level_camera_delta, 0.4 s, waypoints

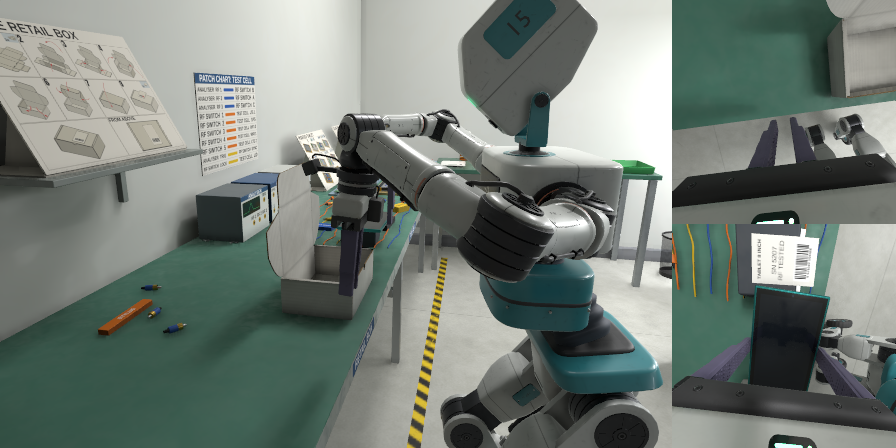R 84 343 1312, 0 100 0, 96 0 -28, 120. L 19 320 770, -8 100 3, 26 -1 97, 23. Base. Camera 461, 0 26 96, 100 1 0

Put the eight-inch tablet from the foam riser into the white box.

R446499347500498500490 L500500500500500500500 B500500500
